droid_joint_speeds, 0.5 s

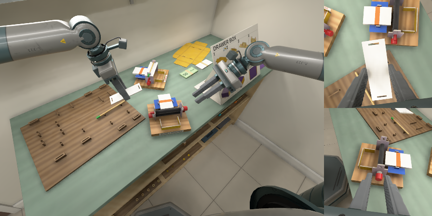R joints 84 73 -91 111 -56 56 119, 526 -275 129, 5 70 -71, 100 -7 0, 28. L joints 98 26 -95 101 -81 73 -9, 602 21 155, 3 -25 -97, -99 -13 0, 47. Torso joints 655. Base. Camera 131 -21 577, 63 -16 -76, -24 -97 0

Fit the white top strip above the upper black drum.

[0.00, 0.00, 0.00, 0.00, 0.00, 0.00, 0.00, 0.78, -0.08, -0.35, 0.08, -0.05, -0.04, -0.15, 0.03, 0.67, 0.002, 0.000, 0.000, 0.000]
